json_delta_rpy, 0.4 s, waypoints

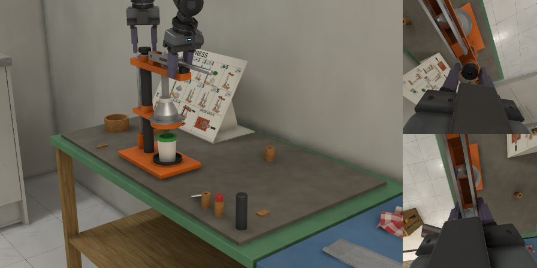R 435 -100 1094, 0 26 -97, 100 0 0, 38. L 435 74 1135, 0 0 -100, -82 57 0, 46. Base. Camera -472 -1411 1467, 57 75 -33, 80 -60 -1

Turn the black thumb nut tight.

{"right": {"position": {"x": 0.5, "y": -0.2, "z": 2.4}, "rotation": {"roll": 0.4, "pitch": -0.1, "yaw": 0.0}, "grip": 0.30}, "left": {"position": {"x": 0.1, "y": 0.7, "z": 0.0}, "rotation": {"roll": 0.1, "pitch": -0.2, "yaw": 52.4}}, "base": {"forward": 0.2, "left": 0.0, "turn_left": 0.0}}
